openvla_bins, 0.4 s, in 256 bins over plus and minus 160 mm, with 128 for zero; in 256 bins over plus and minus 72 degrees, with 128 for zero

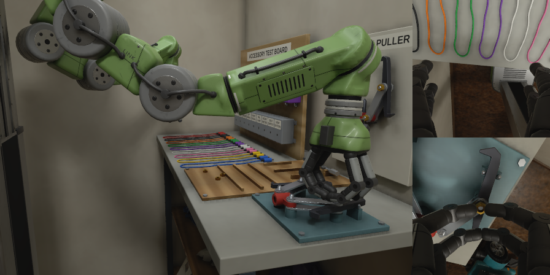R 225 112 558, -6 99 14, 63 14 -77, 8, tips 18 -12 130, 18 12 130, -18 6 130, -18 -6 130. L -136 -80 1205, 1 98 18, 31 17 -94, 126, tips 18 74 147, 18 -74 147, -18 -74 147, -18 74 147. Base. Camera 259, -1 -98 -18

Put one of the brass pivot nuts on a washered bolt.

131 128 126 128 105 123 17 128 125 129 128 133 130 128 131 129 128 124 130 128 128 128 128 128 128 255 128 128 128 128 128 128 128 128 128 128 128 128 128 128 128
